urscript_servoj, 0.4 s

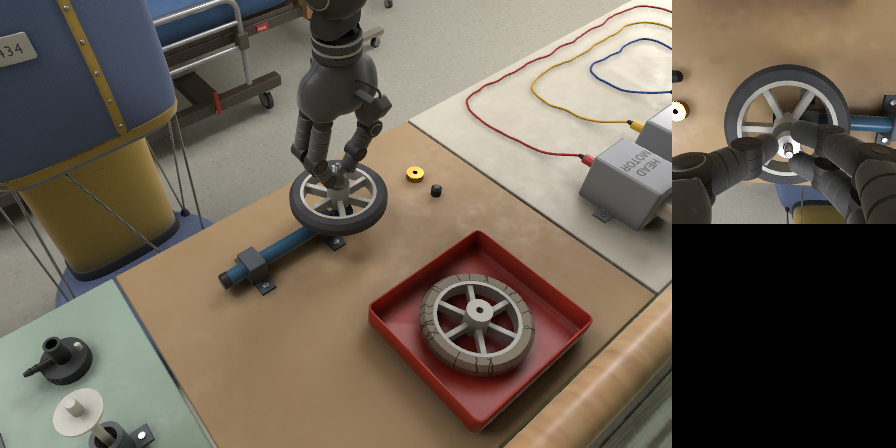R joints 123 -1 -105 102 -68 29 -73, 607 228 884, 0 0 -100, -4 -100 0, 9, tips 0 -16 176, 15 15 177, -15 15 177. Torso joints 456. Camera 1031 -122 1384, -52 41 -75, 64 76 -2
servoj([2.1395, -0.0112, -1.8316, 1.7826, -1.1820, 0.4980, -1.2813])
rq_move(240)
set_thumb([0.000, -0.016, 0.176])
set_index([0.015, 0.015, 0.177])
set_middle([-0.015, 0.015, 0.177])
set_torso([0.456])

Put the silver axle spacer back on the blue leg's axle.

servoj([2.1273, -0.0119, -1.8373, 1.7877, -1.1764, 0.4829, -1.2770])
rq_move(239)
set_thumb([0.000, -0.017, 0.176])
set_index([0.015, 0.016, 0.178])
set_middle([-0.015, 0.016, 0.178])
